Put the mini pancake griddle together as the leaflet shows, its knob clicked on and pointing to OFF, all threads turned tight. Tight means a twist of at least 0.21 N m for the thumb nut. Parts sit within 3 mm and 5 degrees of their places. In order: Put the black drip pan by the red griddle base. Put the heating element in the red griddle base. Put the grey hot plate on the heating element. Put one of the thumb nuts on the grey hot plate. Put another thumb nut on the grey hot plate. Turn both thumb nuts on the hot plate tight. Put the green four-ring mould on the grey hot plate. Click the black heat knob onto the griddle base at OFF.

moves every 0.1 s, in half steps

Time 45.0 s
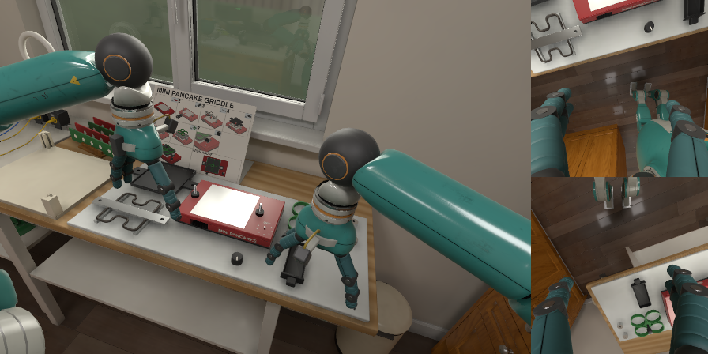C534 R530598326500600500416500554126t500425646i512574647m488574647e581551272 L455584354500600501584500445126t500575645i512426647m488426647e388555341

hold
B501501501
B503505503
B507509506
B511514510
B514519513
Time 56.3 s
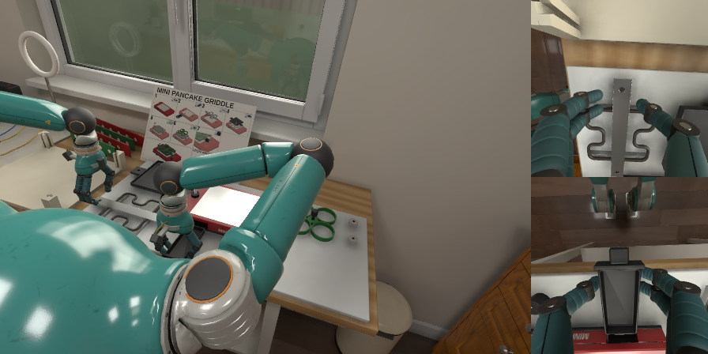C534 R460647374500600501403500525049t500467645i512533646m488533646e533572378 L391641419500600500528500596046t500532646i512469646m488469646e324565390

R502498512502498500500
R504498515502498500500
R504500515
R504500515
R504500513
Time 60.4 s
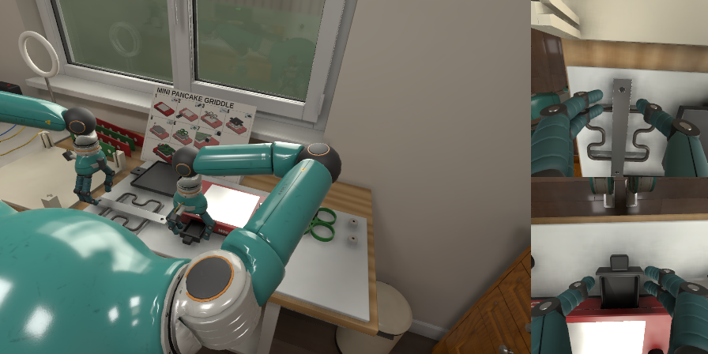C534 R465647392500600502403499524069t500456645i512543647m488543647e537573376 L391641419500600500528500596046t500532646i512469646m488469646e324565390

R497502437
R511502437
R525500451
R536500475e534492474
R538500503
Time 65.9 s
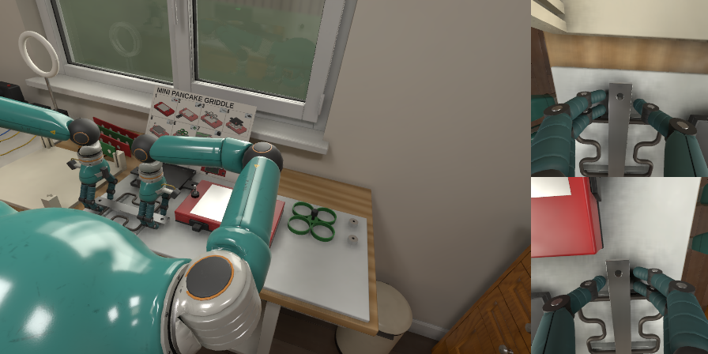C534 R436649406500600500473500404035t500473646i512526647m488525647e509582388 L392649420500600501528499596035t500527645i512474646m488474646e326567392

Rt500505500i500495500m500495500 Lt500495500
Rt500505500i500495500m500495500 Lt500495500i500505500m500505500
Rt500505500i500495500m500495500 Lt500495500
Rt500500499i500495500m500499500 Lt500501500i500505500m500505500
Rt500506498i500496499m500496499 Lt500495498i500504499m500504499
Rt500517494i500489496m500488496 Lt500484494i500511496m500511496
Rt500526489i500483493m500481493 Lt500474488i500517493m500517493
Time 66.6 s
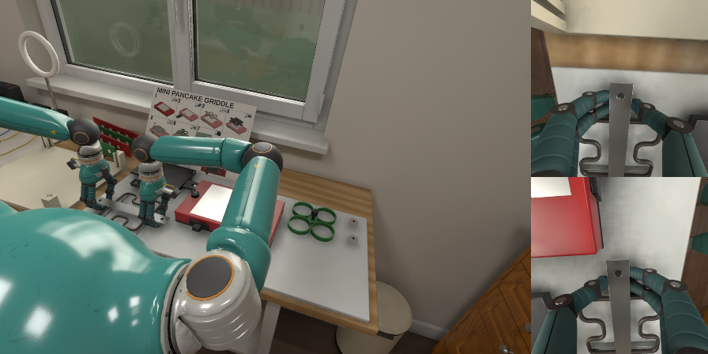C534 R436649406500600500473500404025t500478645i512520647m488521647e509582388 L392649420500600501528499596026t500523645i512480646m488480646e326567392

Rt500527488i500480492m500480492 Lt500473488i500518493m500518493
R500496500t500527488i500479492m500479492 L500496500i500519493m500519493
R500486500t500526488 L500486500
R500468500 L500468500
R500448500e501466496 L500448500
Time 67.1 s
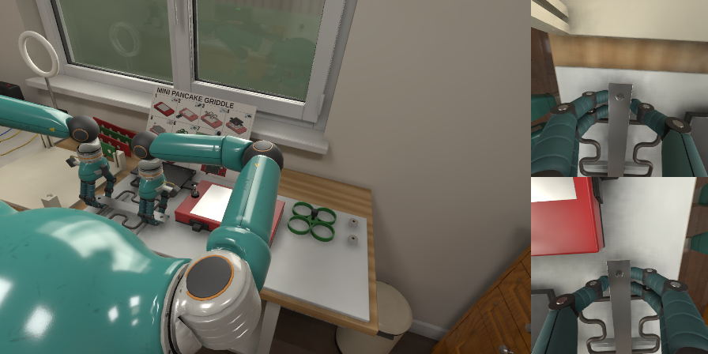C534 R436646406500600500473500404024t500479645i512520647m488520647e509581388 L392645420500600501528499596024t500521645i512480646m488480646e325566392

R506428501e505456493 L506430501
R514414500e516452488 L514414502
R530412502e528452484 L532412502
R550420503e543460482 L550420505
R570436506500498500500 L570438508500498500500
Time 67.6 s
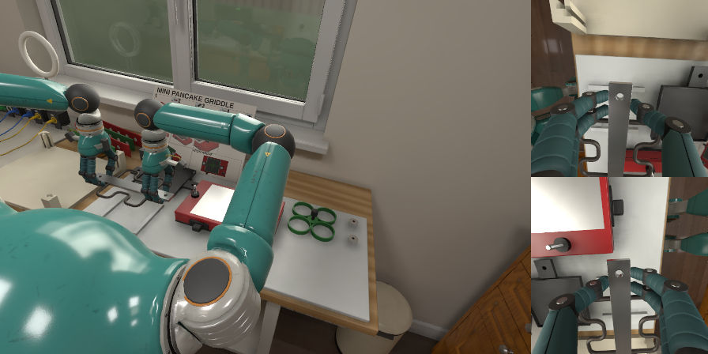C534 R443624406500600500473500404024t500479645i512520647m488520647e515568384 L398624420500600501528499596024t500521645i512480646m488480646e329559392

R588458508 L588458508
R600476510 L600476508e586470546
R608488509e584500459 L608488509e595470543
R610496507498498500500e585502453 L610494509
R610498509e577506452 L610496511
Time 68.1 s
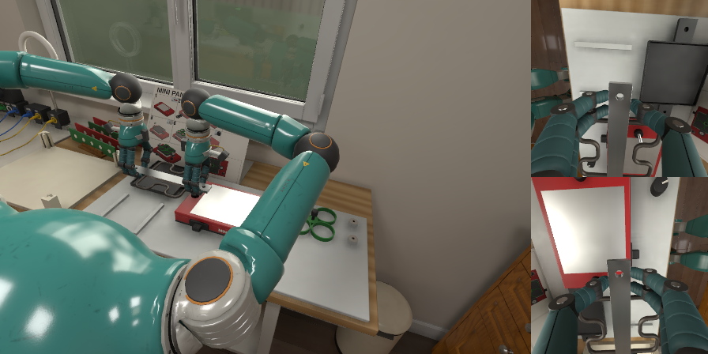C534 R467618409500600500474500404024t500479645i512520647m488520647e536567374 L422617422500600501527499596024t500521645i512480646m488480646e353552404

R610500509e571512451 L608502511500498498500
R612500509e566510448 L608502509
R606504509500498498500e557508449 L604504508502498500500
R594518507e549512454 L592516509
R574530506e537516465 L572530508
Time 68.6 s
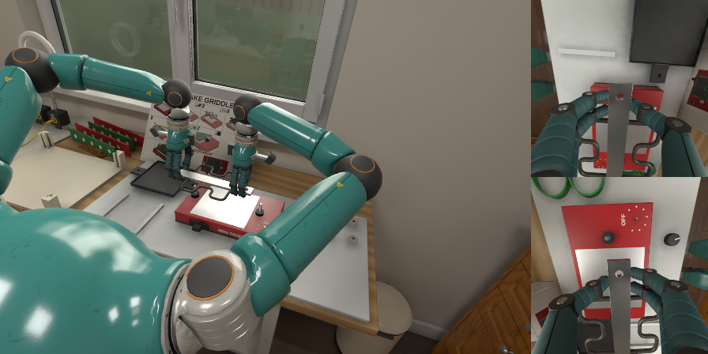C534 R499619412500600500475500403024t500479645i512520647m488520647e553570361 L454619425499600501526500597024t500521645i512480646m488480646e382552411

R552538505 L548540507
R530538502 L525540506
R512534502 L510534503
R502522500 L500522502
L496510501t500475489i500520492m500520492
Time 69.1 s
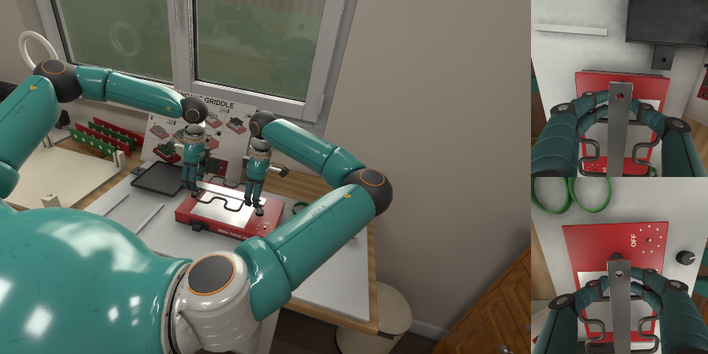C534 R507629413500600500475500403024t500479645i512520647m488520647e558575358 L462628425500600501526499597024t500521645i512480646m488480646e390556412

hold
hold
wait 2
R504500501 L500500502
R506500503 L501500504498500500500
R508502503498500500500 L505502507
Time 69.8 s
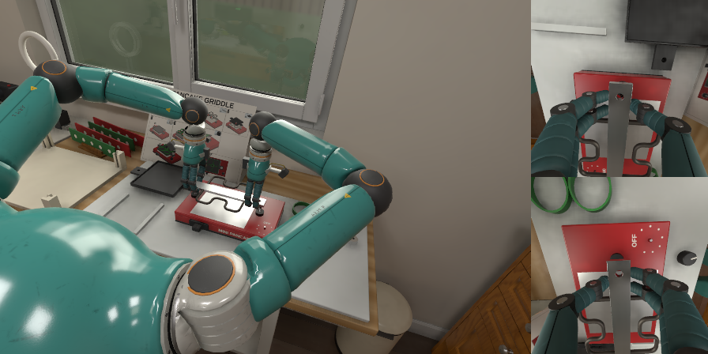C534 R507629413500600500475500403024t500479645i512520647m488520647e558575358 L462629426500600500526500596024t500521645i512480646m488480646e390557413

R508506503496500499500 L505506507498500502500
R506514501 L503512505
R504520501 L500520502
R502526500 L498528500
R500530498 L498530500
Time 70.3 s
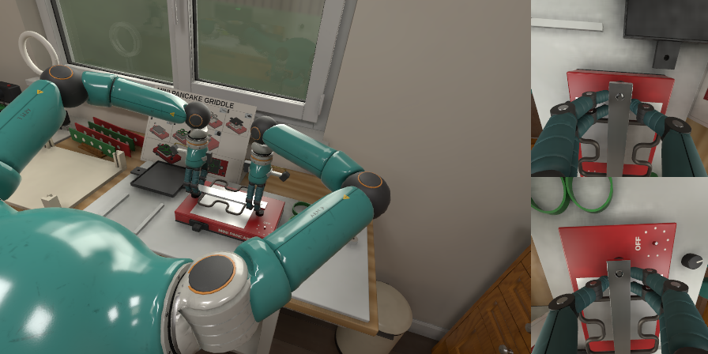C534 R508633414500600498475498403024t500479645i512520647m488520647e558577358 L464633426499600499526501596024t500521645i512480646m488480646e392560414

R500526498500500500500 L498526502
R502518500 L498516502
L498508500
R500502498
hold
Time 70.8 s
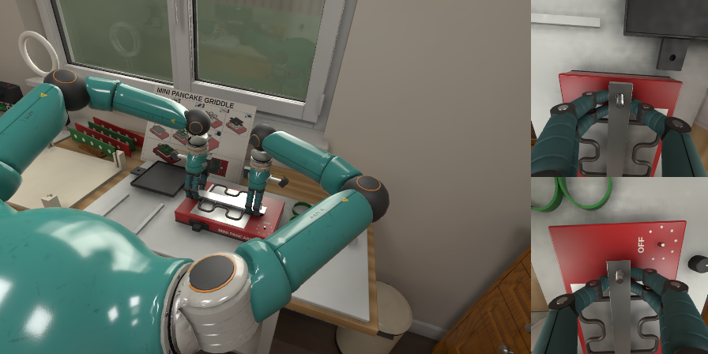C534 R508638414500600498475498403024t500479645i512520647m488520647e558579358 L464637427499600499526501596024t500521645i512480646m488480646e392562414

hold
R502500500t500520492i500484494m500484494 Lt500481493i500515495m500516495
Rt500507498i500494498m500494498 Lt500493498i500505498m500506498
Rt500499500i500501500m500501500 Lt500501500i500499500m500499500
Rt500498500i500502500m500502500 Lt500502500i500498500m500498500
Rt500497500i500503500m500503500 Lt500503500i500497500m500497500
Rt500497500i500504500m500504500 Lt500504500i500496500m500496500
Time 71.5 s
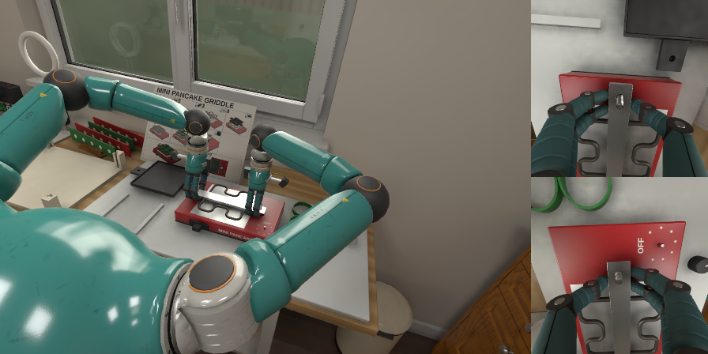C534 R508638413500600498475498403030t500476645i512523647m488523647e558579358 L463637427499600499526501596031t500524645i512477646m488477647e392562414

Rt500488500i500511500m500512500 Lt500512500i500488500m500488500
Rt500488500i500512500m500512500 Lt500512500i500488500m500488500
hold
hold
hold
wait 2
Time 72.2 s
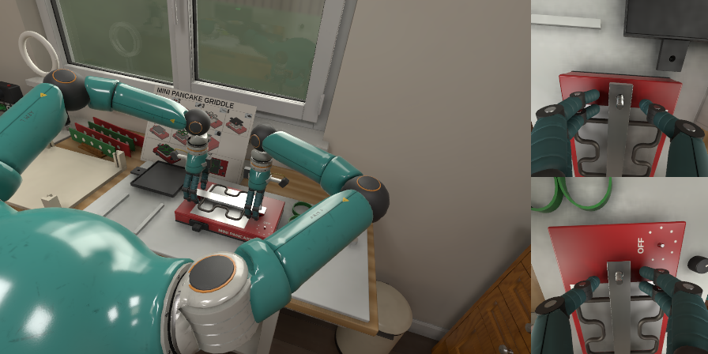C534 R508638414500600498475498403055t500464645i512536647m488535647e558579358 L463637427499600499526501596055t500537645i512464646m488464647e392562414

hold
L500498500
L500492500
R500498500 L500482502
R500490500 L497462504
R498482500 L491446505
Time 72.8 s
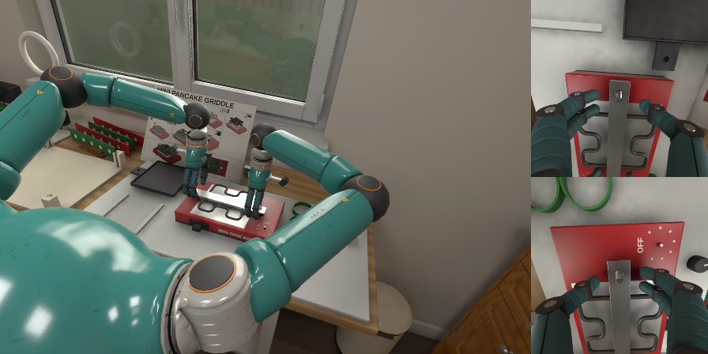C534 R508636414500600498475498403055t500464645i512536647m488535647e558579358 L463631427499600499526501596055t500537645i512464646m488464647e391560414

R494466503e494478503 L474442515
R487452508 L452448528
R471446520 L428468542
R449450533 L408492554
R425466548 L395514562500500500500e419510499
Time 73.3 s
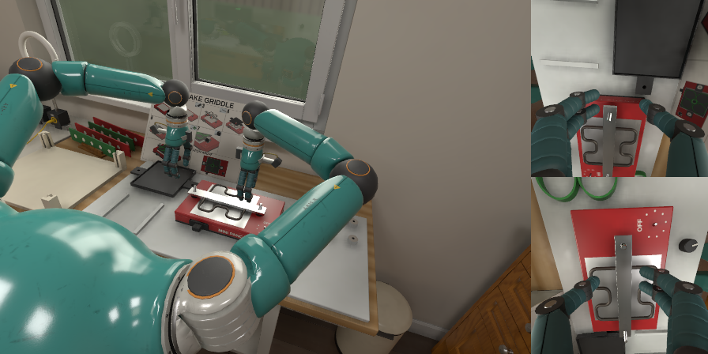C534 R500624419500600498475498403055t500463645i512536647m488535647e552574364 L445623438500600499526501596055t500537645i512464646m488464647e377557413

R407482560502500500500 L390526566e418514495
R396492568 L388532565e424520494
R391498572 L388534563502500500500
R389504572502500500500e385500557 L392534564
R391510570e379500546 L396536562
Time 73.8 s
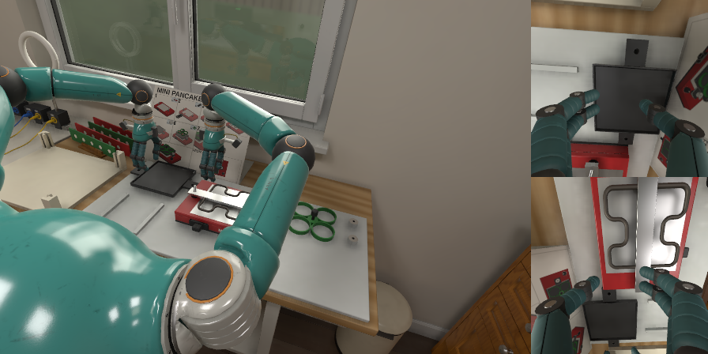C534 R470623438500600499475499403055t500463645i512536647m488535647e524573382 L414632456500600500526500596055t500537645i512464646m488464647e357562411

R402526563 L412538550
R415546557504500501500 L430536539502500500500
R435558544 L456530526
R455560530 L478522515
R477552519 L491512505
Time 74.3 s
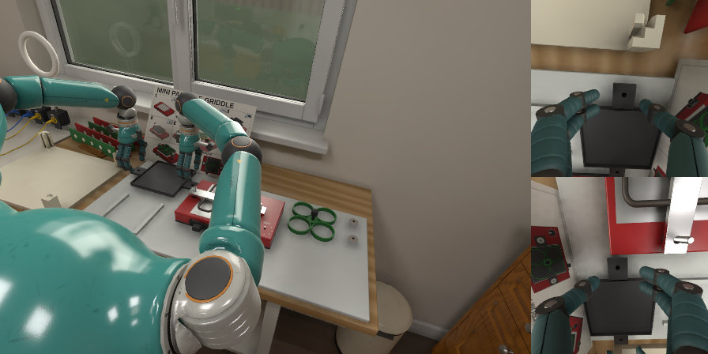C534 R452635449500600499475499403055t500463645i512536647m488535647e496580389 L401640464500600500526499596055t500537645i512464646m488464647e350568410

R491540509 L498504502
R497520504
R500508500
hold
hold
hold
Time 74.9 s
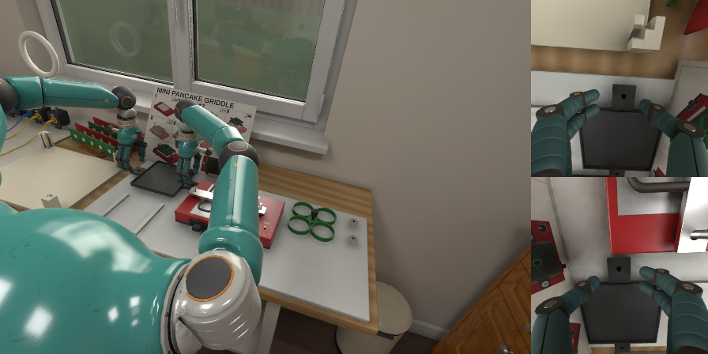C534 R451640450500600500475500403055t500463645i512536647m488535647e495584389 L400640464500600501526499596055t500537645i512464646m488464647e350568410

R500506500t500503500i500498500m500498500 L502506500t500498500i500502500m500502500
R502516500t500510499i500492499m500492499 L504514503t500489499i500508499m500509499
R502526500t500504499i500496499m500496499 L505524507500502500500t500496500i500503500m500503500
R502532498500502500500t500499500i500499500m500499500 L507530507t500487497i500510498m500510498
R502530498m500502501 L505528505t500504501i500498501m500498501
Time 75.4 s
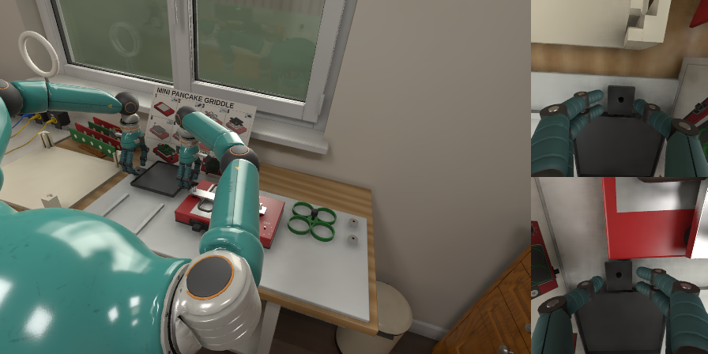C534 R451646450500600500474500403047t500468645i512531646m488531646e496587389 L402646465500600501527499596038t500527644i512472646m488472646e351570411

R502526500 L504524503i500497501m500497501
R500518500i500501500m500501500 L502516502m500495501
R500510500 L500510502
R500504500
L500500498500502500500
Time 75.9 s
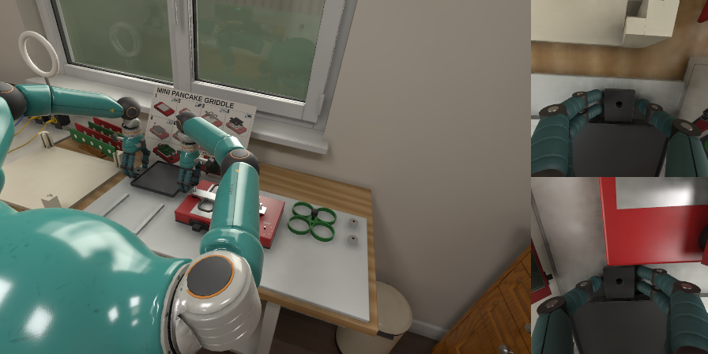C534 R451650450500600500474500404049t500466645i512533646m488533647e496589389 L402649466500600501527499596049t500534646i512468647m488467647e352572412

hold
L500500500
Rt500504500i500496500m500496500 Lt500495500i500505500m500505500
Rt500505500i500495500m500495500
Rt500505500i500495500m500495500 Lt500495500i500505500m500506500
Rt500505500i500495500m500495500 Lt500494500i500506500m500506500
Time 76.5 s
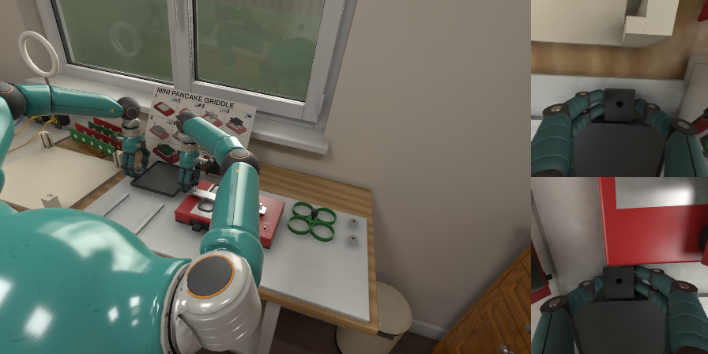C534 R451650450500600500474500403041t500470645i512529647m488529647e496589389 L402649465500600501528499596041t500529646i512472647m488472647e352572412

Rt500505500i500495500m500495500 Lt500494500i500506500m500506500
Rt500499500i500495500m500495500 Lt500499500i500501500m500501500
Rt500505499i500497499m500496499 Lt500489496i500508497m500508497
Rt500516495i500489497m500489497 Lt500479492i500516495m500516495
Rt500526490i500483494m500483494 Lt500472488i500521492m500521492
Rt500527489i500481493m500480493 Lt500474489i500521493m500521493
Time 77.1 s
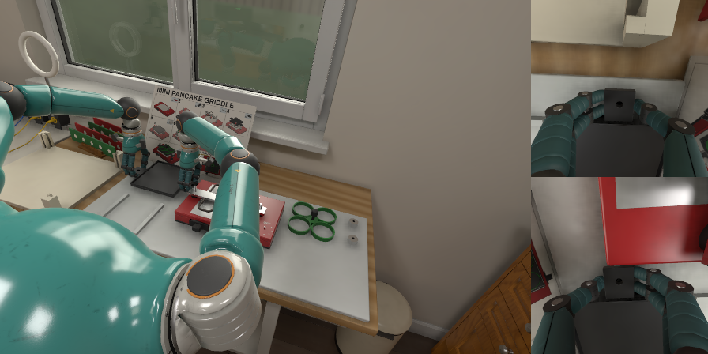C534 R451650450499600500474500404034t500474645i512525646m488525646e496589389 L402649465500600501528499596034t500526645i512475646m488475646e352572412

R500498500t500527489i500479493m500479493 L500498500t500474489i500522493m500522493
R500490500 L500490500
R500478500e500480500 L500478500
R500456498 L500456500
R500436498 L500436500
R505416497 L504414499e502460488
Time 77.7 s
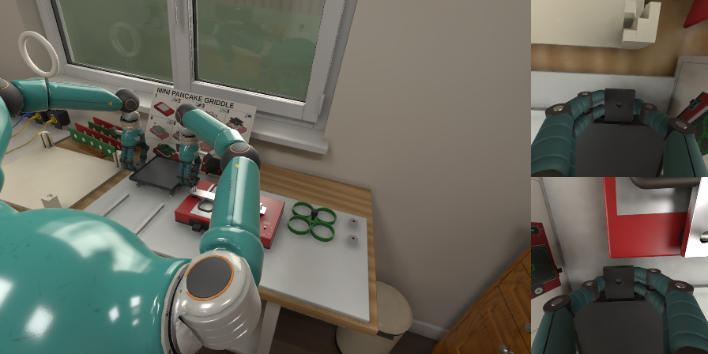C534 R451641450499600500474500403034t500474645i512525646m488525646e496584389 L402641465500600501528499596034t500525645i512475646m488475646e351569411

R511408493 L511406493
R525414483 L525414483
R540432471 L540432473
R560454460498500500500e581470485 L562454462
R576474450e603476474 L578472450
